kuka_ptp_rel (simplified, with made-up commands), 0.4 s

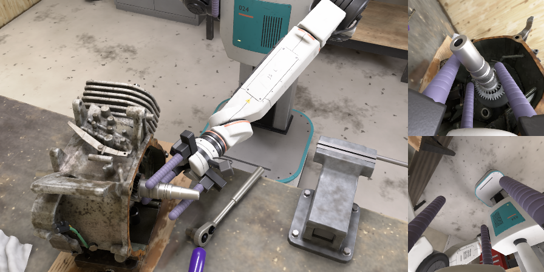R joints 152 26 75 88 95 134 -167, 431 -54 277, 0 0 -100, 0 -100 0, 116. L joints 129 4 25 75 -11 37 -131, 934 38 126, 97 -26 -1, -4 -19 98, 71. Torso joints 490. Camera 1301 300 754, -64 -28 -72, -39 92 -1

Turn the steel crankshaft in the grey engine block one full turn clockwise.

L: PTP_REL {A1 5.21, A2 -5.04, A3 -6.76, A4 -4.99, A5 25.58, A6 -28.43, A7 7.74}
